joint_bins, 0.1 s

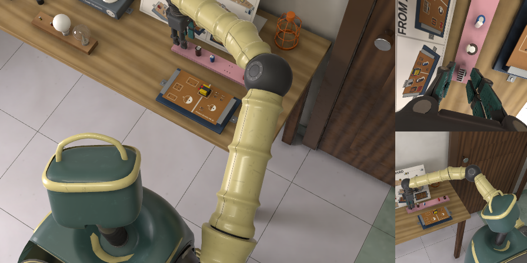R joints 113 -10 59 70 -54 -69 -24, 757 298 865, -1 0 -100, -100 1 1, 36. Torso joints 526. Camera -65 -340 2360, 33 25 -91, 52 -85 -5

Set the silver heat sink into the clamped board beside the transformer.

127 128 127 128 128 129 128 56 128
